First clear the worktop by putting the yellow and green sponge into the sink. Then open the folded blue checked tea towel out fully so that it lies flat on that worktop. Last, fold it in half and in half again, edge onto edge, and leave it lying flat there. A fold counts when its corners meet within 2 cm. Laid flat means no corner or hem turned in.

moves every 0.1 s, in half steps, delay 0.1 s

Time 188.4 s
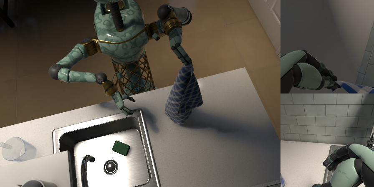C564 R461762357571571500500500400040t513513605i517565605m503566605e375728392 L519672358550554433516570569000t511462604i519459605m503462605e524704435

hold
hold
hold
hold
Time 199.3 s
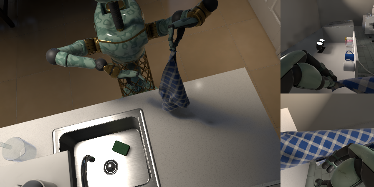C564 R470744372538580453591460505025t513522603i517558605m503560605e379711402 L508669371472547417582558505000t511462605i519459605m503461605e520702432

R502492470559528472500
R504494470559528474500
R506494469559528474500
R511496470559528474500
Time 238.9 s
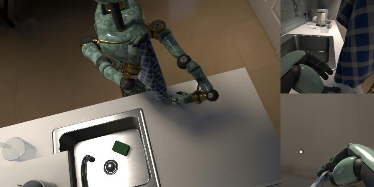C564 R483669390555479581488402483000t509536604i518537604m502542607e432723395 L512781376456567560582504557026t513480605i518441606m503441606e524751408

hold
hold
hold
hold
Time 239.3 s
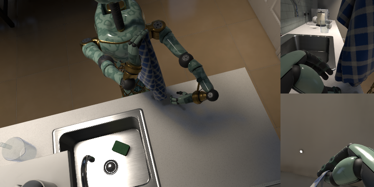C564 R483669390555479581488402483000t509536604i518537604m502542607e434723397 L513781376456567560582504557026t513480605i518441606m503441606e527751410

hold
hold
hold
hold
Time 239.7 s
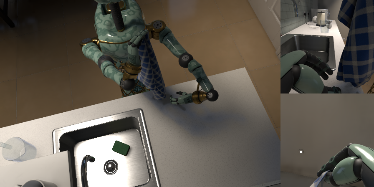C564 R483669390555479581488402483000t509536604i518537604m502542607e434723397 L512781376456567560582504557026t513480605i518441606m503441606e526751409

hold
hold
hold
hold
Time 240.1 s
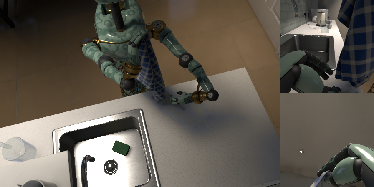C564 R483669390555479581488402483000t509536604i518537604m502542607e434723397 L512781376456567560582504557026t513480605i518441606m503441606e526751410

L491498513500500500500
hold
hold
hold
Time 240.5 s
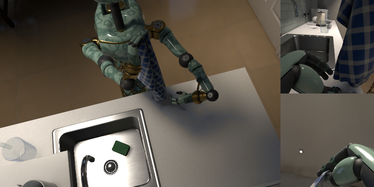C564 R483669390555479581488402483000t509536604i518537604m502542607e434723397 L512781376455567560582504557026t513480605i518441606m503441606e527751410

hold
hold
hold
hold
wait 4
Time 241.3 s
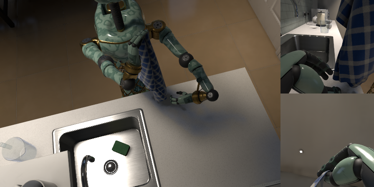C564 R483669390555479581488402483000t509536604i518537604m502542607e434723397 L512781376455567560582504557026t513480605i518441606m503441606e527751410

hold
hold
hold
hold
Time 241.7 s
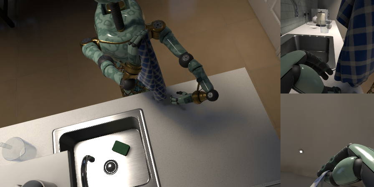C564 R483669390555479581488402483000t509536604i518537604m502542607e434723397 L512781376455567560582504557026t513480605i518441606m503441606e527751410

hold
hold
hold
hold
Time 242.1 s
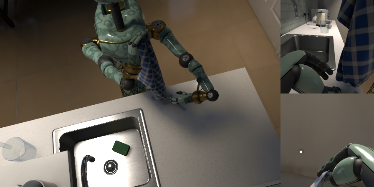C564 R483669390555479581488402483000t509536604i518537604m502542607e434723397 L512781376455567560582504557026t513480605i518441606m503441606e527751410

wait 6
L481506513
L467512517
L462514520
L462512522
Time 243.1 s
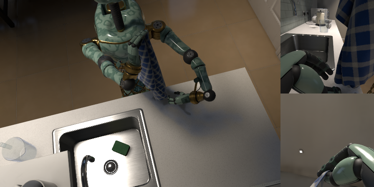C564 R483669390555479581488402483000t509536604i518537604m502542607e434723397 L509783377456567560582504557026t513480605i518441606m503441606e532750414

L464510522
L469506523
L476504525
L488500526
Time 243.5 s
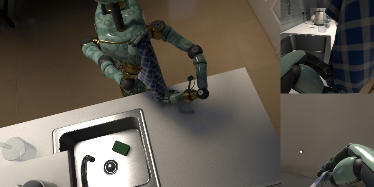C564 R483669390555479581488402483000t509536604i518537604m502542607e434723397 L502785381456567560582504557026t513480605i518441606m503441606e538750420

L497498526
L500496523
L499496519
hold
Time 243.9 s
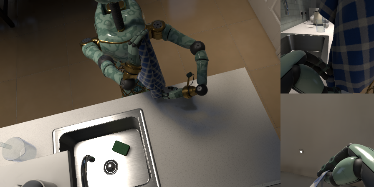C564 R483669390555479581488402483000t509536604i518537604m502542607e434723397 L502785386455567559582504557026t513480605i518441606m503441606e542749425

hold
L497500503
hold
hold
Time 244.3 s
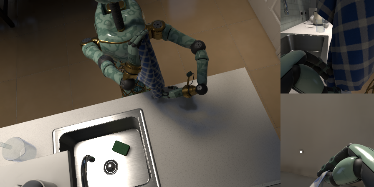C564 R483669390555479581488402483000t509536604i518537604m502542607e434723397 L502785386455567560582504557026t513480605i518441606m503441606e542749426

hold
hold
hold
hold
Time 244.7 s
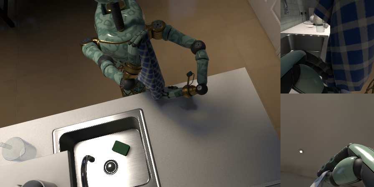C564 R483669390555479581488402483000t509536604i518537604m502542607e434723397 L502785386455567560582504557026t513480605i518441606m503441606e543749426

hold
hold
hold
hold
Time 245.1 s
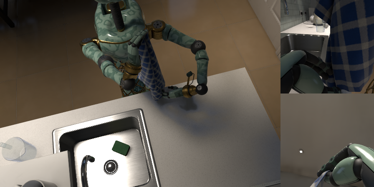C564 R483669390555479581488402483000t509536604i518537604m502542607e434723397 L502785386455567560582504557026t513480605i518441606m503441606e543749426

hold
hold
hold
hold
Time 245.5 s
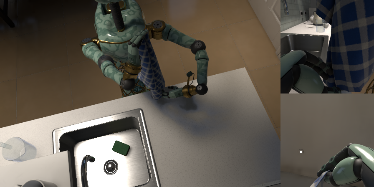C564 R483669390555479581488402483000t509536604i518537604m502542607e434723397 L502785386455567560582504557026t513480605i518441606m503441606e543749426

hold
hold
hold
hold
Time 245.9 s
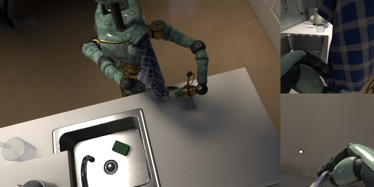C564 R483669390555479581488402483000t509536604i518537604m502542607e434723397 L502785386455567560582504557026t513480605i518441606m503441606e543749426

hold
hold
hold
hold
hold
